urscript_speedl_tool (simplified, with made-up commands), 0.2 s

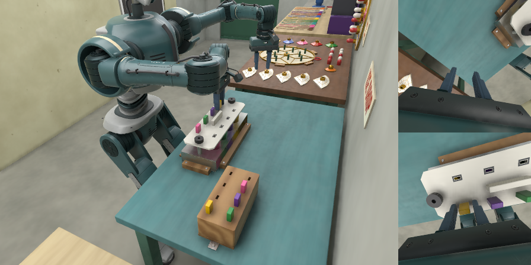R 53 516 945, -1 100 1, -45 0 -89, 36. L 249 433 1118, 0 100 1, -100 0 -4, 38. Base. Camera 627, -3 57 82, 100 5 0

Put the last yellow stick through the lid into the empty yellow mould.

right: speedl(in_tool([0.000, 0.000, -0.025, 0.00, 0.00, 0.00]), a=5)
right: rq_move(171)
left: speedl(in_tool([0.000, 0.000, 0.000, 0.00, 0.00, 0.00]), a=5)
left: rq_move(166)
set_base([0.000, 0.000, 0.00])
